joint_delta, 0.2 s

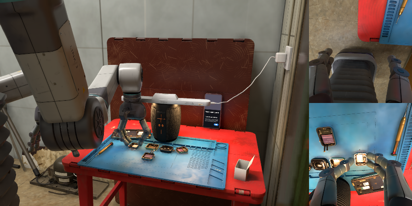R joints 30 2 -15 88 5 -99 -74, 594 -239 29, 0 -1 -100, 3 100 -1, 28, tips 0 -23 145, 12 22 146, -12 22 147. L joints 18 -6 -52 101 -4 -106 142, 411 -51 60, -1 0 -100, 0 -100 0, 126, tips 0 75 145, 12 -74 147, -12 -74 147. Torso joints 119. Camera -197 -550 419, 92 27 -28, 28 -96 0

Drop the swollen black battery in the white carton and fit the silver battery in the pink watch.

R499500500507500494500501t500500500i500500500m500500500
